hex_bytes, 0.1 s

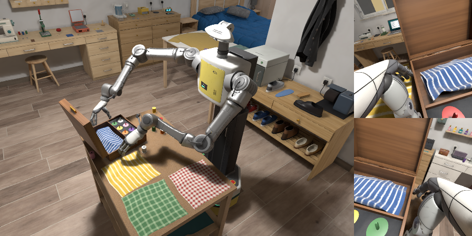R -492 999 1295, 22 93 -29, -79 0 -61, 102, tips 9 -6 133, 25 111 135, 7 113 135, -12 113 132. L -279 1001 1058, -29 93 23, 63 1 77, 104, tips 9 10 133, 25 -111 135, 7 -112 135, -11 -113 131. Base. Camera 1054, 1 59 81, 100 -2 0

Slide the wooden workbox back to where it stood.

7DF7AE7F67EE80182D03480080080080080080080080080080080080081981580B7EE80283221F800800800800800800800800800800800800800800800
